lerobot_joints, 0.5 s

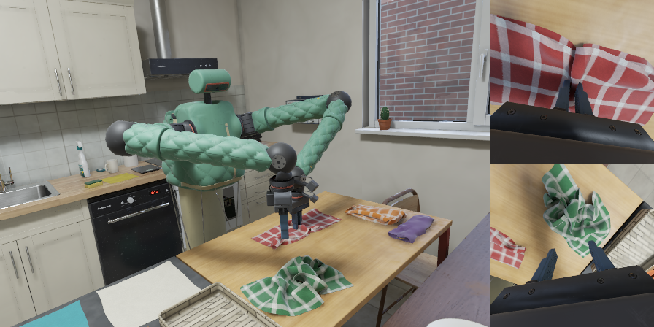R joints 103 43 -109 83 -79 81 -7, 905 -316 312, 0 0 -100, 71 -71 0, 61. L joints 104 21 -124 110 92 -59 82, 671 -12 144, 0 0 -100, -3 -100 0, 11. Torso joints 694. Base. Camera 1498 -898 707, -77 60 -23, 63 78 -8
{"right_j1.pos": 103.5, "right_j2.pos": 43.2, "right_j3.pos": -109.4, "right_j4.pos": 83.5, "right_j5.pos": -79.2, "right_j6.pos": 81.0, "right_j7.pos": -7.1, "right_grip.pos": 55, "left_j1.pos": 103.8, "left_j2.pos": 21.4, "left_j3.pos": -124.0, "left_j4.pos": 109.9, "left_j5.pos": 92.4, "left_j6.pos": -58.5, "left_j7.pos": 82.3, "left_grip.pos": 10, "t1.pos": 694.0, "forward.pos": 0.0, "left.pos": 0.0, "turn_left.pos": 0.0}

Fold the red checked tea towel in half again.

{"right_j1.pos": 103.5, "right_j2.pos": 43.2, "right_j3.pos": -109.4, "right_j4.pos": 83.4, "right_j5.pos": -79.2, "right_j6.pos": 81.0, "right_j7.pos": -7.1, "right_grip.pos": 55, "left_j1.pos": 103.7, "left_j2.pos": 21.5, "left_j3.pos": -124.0, "left_j4.pos": 109.9, "left_j5.pos": 92.3, "left_j6.pos": -58.5, "left_j7.pos": 82.3, "left_grip.pos": 4, "t1.pos": 693.8, "forward.pos": 0.0, "left.pos": 0.0, "turn_left.pos": 0.0}
